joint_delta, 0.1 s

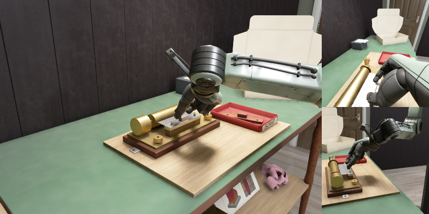R joints -61 11 88 -51 -98 135, 491 339 98, 56 21 -80, 34 -94 0, 19, tips 20 29 149, 20 81 150, 9 54 76, -13 52 67. Torso joints 751. Camera -153 732 386, 85 -41 -34, -44 -90 0

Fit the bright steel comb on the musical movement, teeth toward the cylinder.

R512474563514527411504t500498500i499503500m499499507r500498506
